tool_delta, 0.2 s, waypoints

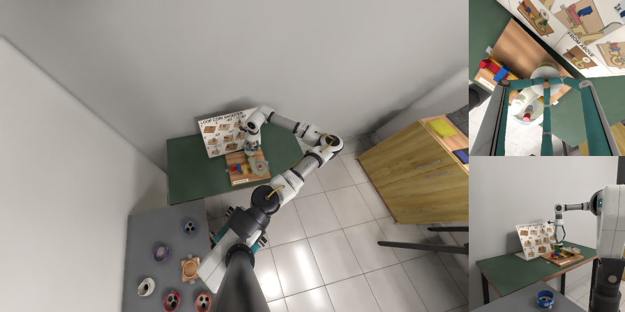R 104 937 505, 0 100 -2, 90 1 43, 11, tips 0 -13 198, 8 5 197, -12 7 198. Base. Head -48 64. Camera 1048, 0 90 43, 100 0 0

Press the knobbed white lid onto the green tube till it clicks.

R500501502500500500505t500497500i502501500m497501500 B500500500 E501500
